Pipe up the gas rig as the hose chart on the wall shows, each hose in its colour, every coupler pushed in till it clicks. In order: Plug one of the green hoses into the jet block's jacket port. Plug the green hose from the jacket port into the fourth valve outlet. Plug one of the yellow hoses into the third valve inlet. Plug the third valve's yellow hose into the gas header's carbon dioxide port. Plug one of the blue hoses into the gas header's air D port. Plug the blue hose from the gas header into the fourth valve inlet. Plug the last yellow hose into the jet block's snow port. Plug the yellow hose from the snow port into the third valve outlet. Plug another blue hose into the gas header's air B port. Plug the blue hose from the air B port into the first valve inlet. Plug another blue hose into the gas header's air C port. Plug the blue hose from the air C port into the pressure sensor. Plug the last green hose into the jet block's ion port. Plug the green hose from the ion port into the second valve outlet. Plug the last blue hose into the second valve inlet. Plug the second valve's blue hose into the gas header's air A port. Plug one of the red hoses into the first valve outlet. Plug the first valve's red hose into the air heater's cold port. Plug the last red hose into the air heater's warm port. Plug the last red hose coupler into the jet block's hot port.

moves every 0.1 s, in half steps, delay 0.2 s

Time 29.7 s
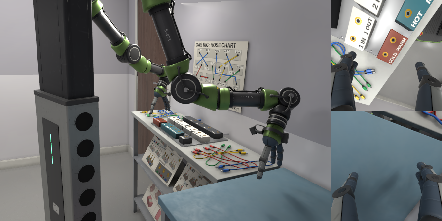C514 R589599453500600500568500574126t500425646i512574647m488574647e515535471 L492599643500600500432500426126t500575645i512426647m488426647e449512596

R498498499 L496498498
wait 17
R499496502501500498500t500501500i500499500m500499500 L496498500501498498500t500499500i500501500m500501500
R516480513500494491500t500509500i500491500m500491500 L487502507505490498500t500491500i500509500m500509500
R536462525501488480500t500512500i500488500m500488500 L479506514512482499500t500488500i500512500m500512500
R555442542502480470500t500511500i500489500m500489500 L469508522516470499500t500489500i500511500m500511500
R565428553503476463500t500510499i500490499m500490499 L460510527519464498500t500489500i500511500m500511500
R567420563504472462500t500511500i500489500m500489500 L454508528521458497500t500489500i500511500m500511500
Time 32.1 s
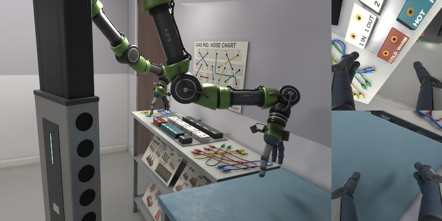C514 R592597455504600500566498575116t500433646i512566647m488566647e515535471 L491599644500600503436502424117t500568646i512434647m488434647e447514595

R563414570505472460500t500511500i500489500m500489500 L450506524521456497500t500489500i500511500m500511500
R558412576505470460500t500512500i500488500m500488500 L448502518521456497500t500489500i500511500m500511500
R552410578505468460500t500511497i500489496m500489496 L445498515520456497500t500489498i500511497m500511497
R543410583506468462500t500511493i500489492m500489492 L444496512520456497500t500489494i500511493m500511493
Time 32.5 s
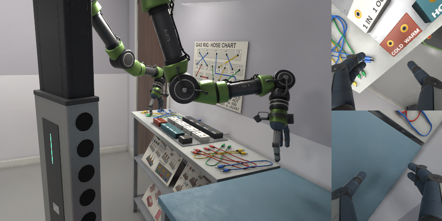C514 R603585465524597504552484584090t500446646i512553647m488553647e513535474 L484600649499599514454512412091t500554646i512447647m488447647e440520592

R537410586506468462500t500512487i500487486m500487486 L444494509518456496500t500488488i500512487m500512487
R528410591506468462500t500512486i500488487m500488487 L444492505518454496500t500488485i500512486m500512486
R522410594506466462500t500511490i500489491m500489491 L441490501515454497500t500489489i500511490m500511490
R513412598507464465500t500511495i500490496m500490496 L439486496515454497500t500489494i500511495m500511495
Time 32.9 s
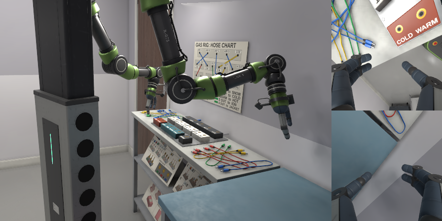C514 R612570478543590512532472591060t500460639i512537639m488537639e511536476 L476600651496597524477523405062t500540640i512462640m488462640e431527586

R506416602506462467500t500510499i500490499m500490499 L439484491513454496500t500490498i500510499m500510499
R498420605507462468500t500512500i500488500m500488500 L439480487513454496500t500487500i500512500m500512500
R492426608507462470500t500506497i500496498m500496498 L439478483512454495500t500497498i500502499m500502499
R483430613507460470500t500503500i500498500m500498500 L439476478512454495500t500489495i500508497m500508497
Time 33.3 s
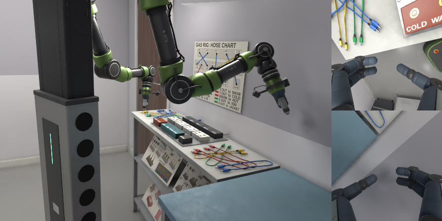C514 R616555495556579525507466594034t500474630i512524631m488524631e508537478 L466598652491595531503531405035t500527630i512475631m488475631e424532579

R476438618506458471500t500505498i500497499m500497499 L439474474510454494500t500498500i500501500m500501500
R466448620505456473500t500513493i500490496m500490496 L440472472510452494500t500490496i500508498m500508498
R459460620504456475500t500502500i500499500m500499500 L442470468508452493500t500501503i500501502m500501502
R451474623504456479500t500508496i500493497m500493497 L442468464508452493500t500495498i500504499m500504499
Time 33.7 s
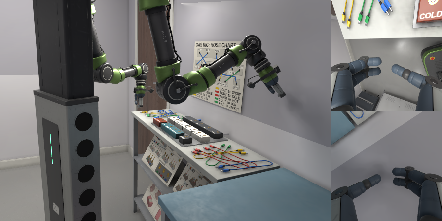C514 R614544513561568540480464591021t500481629i512519630m488519630e504538480 L456594649485593534529537411017t500517627i512483629m488483629e416536570

R445488625502456483500t500495505i500503503m500503503 L442464459506452492500t500503503i500499501m500499501
R438506621502456487500 L445462454506452492500i500499501m500499501
R436520618501456489500 L447460450505454491500
R430536610499456493500 L449458447505454491500
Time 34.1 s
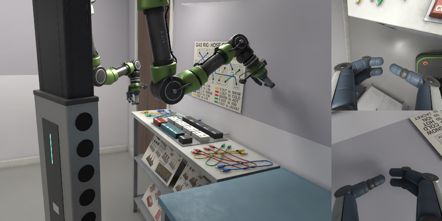C514 R606539537556560557452467581009t500487627i512514629m488514629e499538481 L445588642480592533556539426012t500515628i512485630m488485630e409539558

R427550604496458495500 L450454443504454488500
R424564596494460499500t500499500 L454452441502452487500
R421572588493462501500 L456450437502452487500
R420582578494464504500 L459448434500454487500
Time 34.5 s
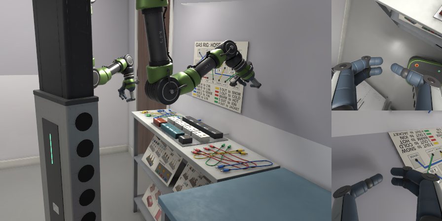C514 R594545556543559569432471568015t500484630i512516631m488516631e495539480 L437582634477593529575536445016t500517629i512484631m488484631e403540547

R420590569493466505500 L462446434500456487500
R421596558492468507500 L469452442499462488500
R418600550489470508500 L477462452500470491500
R416602540488472510500 L486476470499480493500
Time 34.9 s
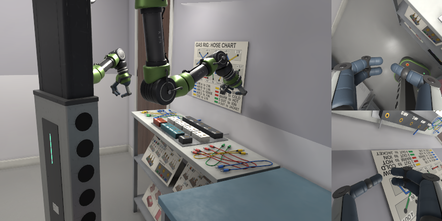C514 R581558569528563573421472554016t500483630i512516631m488516631e491539479 L431573623477595524589530467016t500517629i512484631m488484631e400539536

R417602534488474510500
R429590524489478508500
R444570517492482507500
R465542507
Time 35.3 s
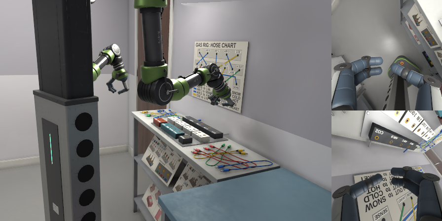C514 R568575576513568572414471543016t500483630i512516631m488516631e489540478 L429569618479595521594526477016t500517629i512484631m488484631e399539533

R481520502
hold
hold
hold
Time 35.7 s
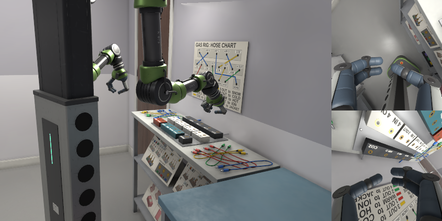C514 R562583578507571571413470538016t500483630i512516631m488516631e489540478 L429569618479595521594526477016t500517629i512484631m488484631e399539533

hold
hold
R499498497 L497498496
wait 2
R499498497
hold
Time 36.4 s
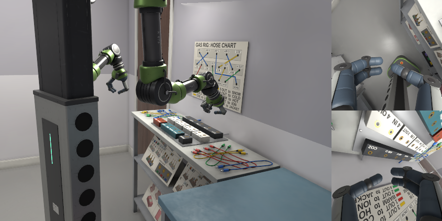C514 R562583578507571571413470538016t500483630i512516631m488516631e489540477 L429569618479595521594526477016t500517629i512484631m488484631e399539533

R499498497
hold
B500500499
B503504491
B508511476
B514520459
B519526445
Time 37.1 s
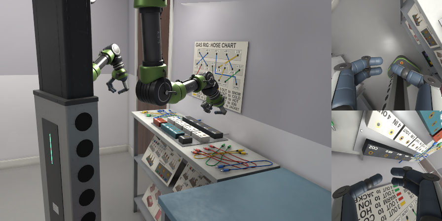C514 R563583576508570571413470540016t500483630i512516631m488516631e488540478 L430569619479595521593526475016t500517629i512484631m488484631e399539536

B524530436
B526532430
B526533429
B523530434
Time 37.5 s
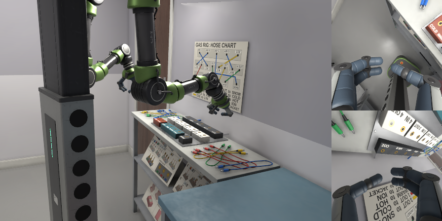C514 R571583568518570569420470551016t500483630i512516631m488516631e483540481 L445569629482595524589526463016t500517629i512484631m488484631e403539550

B520526443
L497496492502500501500 B515520456
R497498492500500500500 B509512473
B503504489
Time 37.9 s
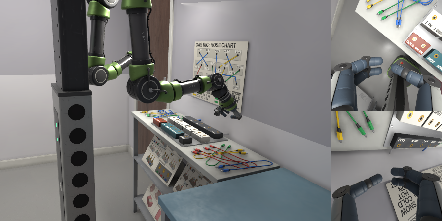C514 R580583558530571564431470566016t500483630i512516631m488516631e478540487 L469570641487596526580526446016t500517629i512484631m488484631e412539570

hold
hold
R498498499
hold
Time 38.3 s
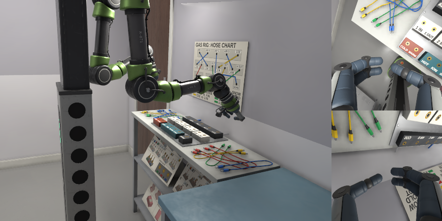C514 R582583553533571562434470569016t500483630i512516631m488516631e476540489 L475569642488595528578527443016t500517629i512484631m488484631e414538574

hold
hold
hold
hold
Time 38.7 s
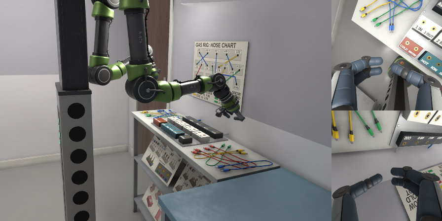C514 R582583553533571562434470569016t500483630i512516631m488516631e477540489 L475569642488595528578527443016t500517629i512484631m488484631e415539574

R497526496
R499556497
R498590499
R498608499
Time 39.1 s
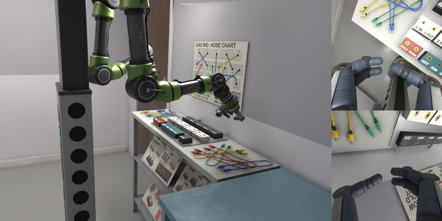C514 R582583553533571562434470569016t500483630i512516631m488516631e476540489 L475569642488595528578527443016t500517629i512484631m488484631e414539574

R496618498
R496618498
R497600496
R497578496
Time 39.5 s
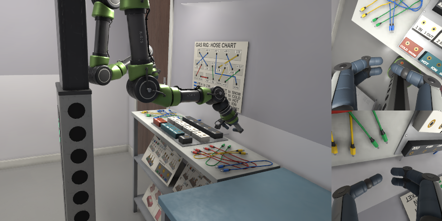C514 R582602553533571562434470569016t500483630i512516631m488516631e479539490 L475569642488595528578527443016t500517629i512484631m488484631e414539574

R496548498
hold
hold
hold
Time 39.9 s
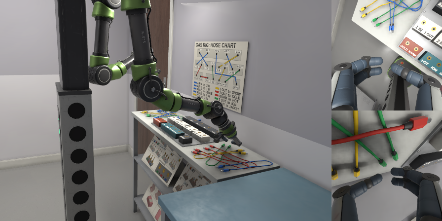C514 R582615553533571563434470569016t500483630i512516631m488516631e481539492 L475569642488595528578527443016t500517629i512484631m488484631e414539574

hold
R491504491494506504500
R485508486487510507500
R485512486487510507500
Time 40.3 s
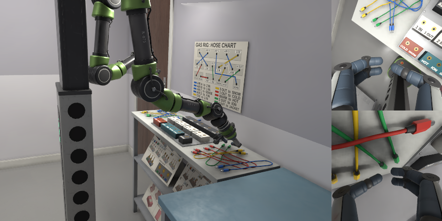C514 R582615553533571562434470569016t500483630i512516631m488516631e481539492 L475569642488595528578527443016t500517629i512484631m488484631e414539574

R489512490
R495512497496502503500
R498510499
R498510499
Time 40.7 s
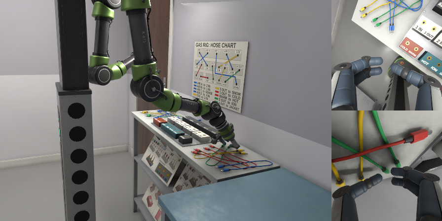C514 R580617551533575556438472574016t500483630i512516631m488516631e481539492 L475569642488595528578527443016t500517629i512484631m488484631e414539574

R499510497
R502510496
R505510496
hold
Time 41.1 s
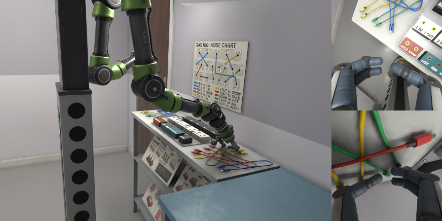C514 R580619551533576556439472574016t500483630i512516631m488516631e482539492 L475569642488595528578527443016t500517629i512484631m488484631e414539574

R502504496
hold
hold
hold
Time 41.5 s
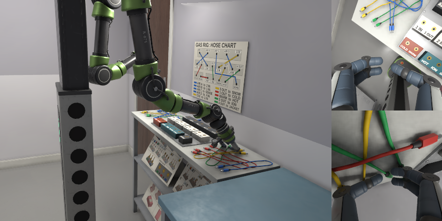C514 R581621550533576556439472574015t500484629i512516631m488516631e483539493 L475569642488595528578527443016t500517629i512484631m488484631e414539574

hold
R498504499
Rt500498501
R498506499
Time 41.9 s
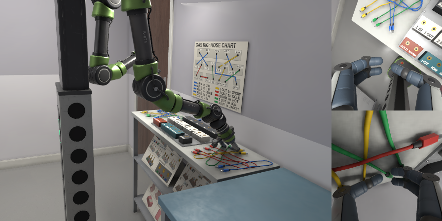C514 R581621550533576556439472574015t500484629i512516631m488516631e483539493 L475569642488595528578527443016t500517629i512484631m488484631e414539574

hold
hold
Rt500497502
hold
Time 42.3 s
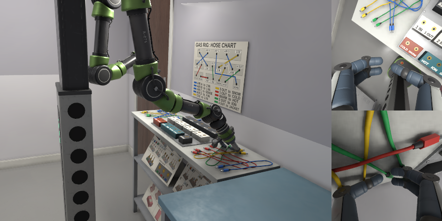C514 R581621550533576556439472574014t500484628i512516631m488516631e483539493 L475569642488595528578527443016t500517629i512484631m488484631e414539574

Rt500496503
hold
R499502502t500503502i500495500m500495500
R501502503503498499500t500503501
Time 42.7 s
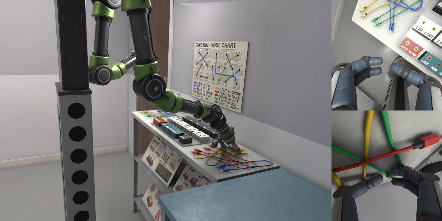C514 R581621550533576556439472574014t500484628i512516631m488516631e483539493 L475569642488595528578527443016t500517629i512484631m488484631e414539574

R503500504t500504501i500495500m500495500
R501500503t500505500i500495500m500495500
Rt500505500i500495500m500495500
Rt500505500i500495500m500495500
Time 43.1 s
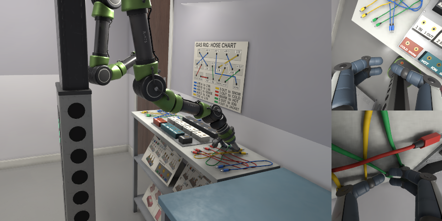C514 R581621551533575557438472573005t500489630i512511630m488511631e483539493 L475569642488595528578527443016t500517629i512484631m488484631e414539574

Rt500505500i500495500m500495500
Rt500499500i500501500m500495500
Rm500495500
Rt500501499i500499499m500500499
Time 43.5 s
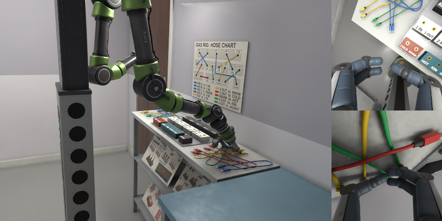C514 R581620551533575557438472573000t500492630i512509631m488506631e483539493 L475569642488595528578527443016t500517629i512484631m488484631e414539574

Rt500504498i500497499m500499499
Rt500507497i500495499m500499498
R498498499m500498498
R498490499i500495498
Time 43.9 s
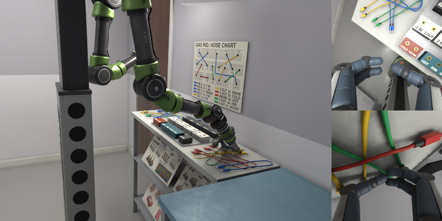C514 R581621551533575557438472573000t500493629i512510630m488504630e483539493 L475569642488595528578527443016t500517629i512484631m488484631e415539574

R498482499
R500470500
R500470500t500501499i500497498m500499500
R498478499m500500501
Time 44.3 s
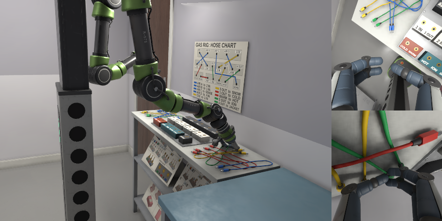C514 R581618551533575557438472573000t500495629i512510631m488503629e482539492 L475569642488595528578527443016t500517629i512484631m488484631e414539574

Rt500501500
hold
Rt500502499i500496498m500499499
Rt500503498
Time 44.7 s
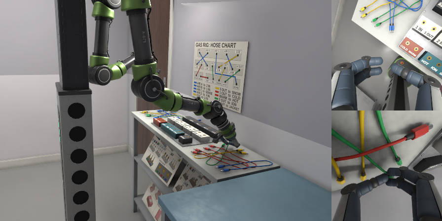C514 R581616551533575557438472573000t500494629i512510631m488504630e482539492 L475569642488595528578527443016t500517629i512484631m488484631e414539574

hold
Rt500502499
R498500499t500501500i500497499
R498512499
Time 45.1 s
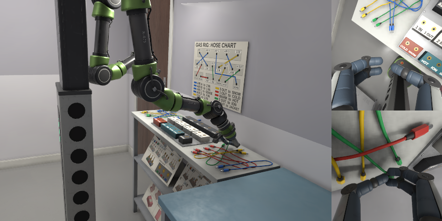C514 R581616551533575557438472573000t500494629i512510631m488504630e482539492 L475569642488595528578527443016t500517629i512484631m488484631e414539574

R498522499i500497498
R498526499
R498522499
R498514499
